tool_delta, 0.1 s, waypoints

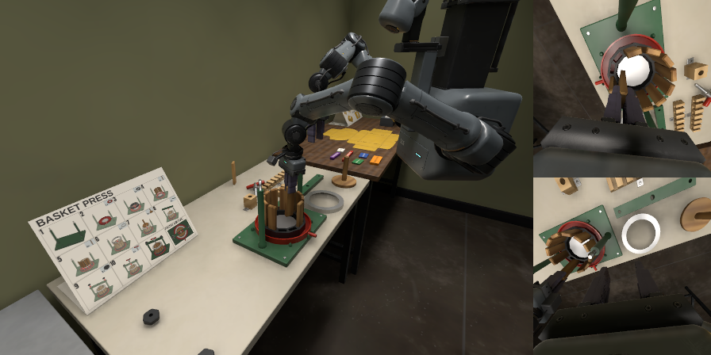R 188 323 1023, 1 100 -2, 70 0 72, 46. L 74 447 830, -4 100 4, -46 -5 89, 11. Base. Camera 664, -1 44 90, 100 2 0

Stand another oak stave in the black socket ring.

R500501500500501500500 L499479528506499503489 B500500501
